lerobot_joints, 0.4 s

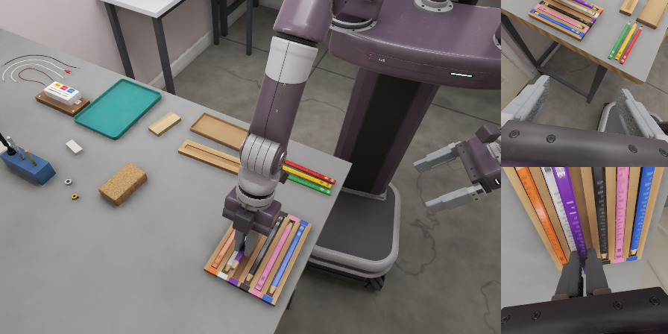R joints 10 50 34 64 -1 16 1, 576 -280 857, 28 -5 -96, 17 99 -1, 11. L joints 2 18 54 101 98 46 4, 387 40 946, 20 -70 -68, -98 -20 -8, 94. Torso joints 771. Camera 899 -180 1522, -61 -17 -78, -29 96 1
{"right_j1.pos": 9.9, "right_j2.pos": 49.6, "right_j3.pos": 33.5, "right_j4.pos": 64.2, "right_j5.pos": -1.0, "right_j6.pos": 16.0, "right_j7.pos": 0.9, "right_grip.pos": 12, "left_j1.pos": 1.7, "left_j2.pos": 17.6, "left_j3.pos": 53.9, "left_j4.pos": 100.9, "left_j5.pos": 97.5, "left_j6.pos": 45.7, "left_j7.pos": 3.6, "left_grip.pos": 100, "t1.pos": 770.8}

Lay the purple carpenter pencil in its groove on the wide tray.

{"right_j1.pos": 9.4, "right_j2.pos": 51.2, "right_j3.pos": 34.3, "right_j4.pos": 63.5, "right_j5.pos": -1.1, "right_j6.pos": 13.4, "right_j7.pos": 2.1, "right_grip.pos": 0, "left_j1.pos": 1.7, "left_j2.pos": 17.7, "left_j3.pos": 53.9, "left_j4.pos": 100.8, "left_j5.pos": 97.5, "left_j6.pos": 45.7, "left_j7.pos": 3.7, "left_grip.pos": 100, "t1.pos": 770.7}
